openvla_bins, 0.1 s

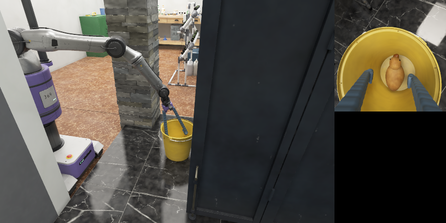R 78 198 1618, 27 84 47, -93 36 -11, 128. Camera 1240, 0 -87 -50

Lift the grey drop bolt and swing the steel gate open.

127 113 117 129 129 126 171
